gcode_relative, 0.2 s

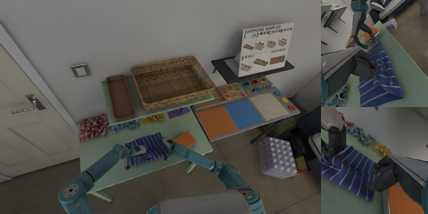R 513 -94 57, 7 21 -98, 100 1 7, 36, tips 15 22 124, 21 72 125, 4 72 125. L 503 60 54, 1 -3 -100, -22 98 -4, 0, tips 14 -43 123, 20 -56 125, 3 -52 124. Base. Camera 156 110 1095, 53 -23 -81, -32 -95 6

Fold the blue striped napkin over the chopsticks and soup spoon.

T1 G91 G1 X0.0 Y0.0 Z0.0 A0.0 B0.0 C0.0 S35.5
T2 G91 G1 X-7.7 Y0.1 Z2.3
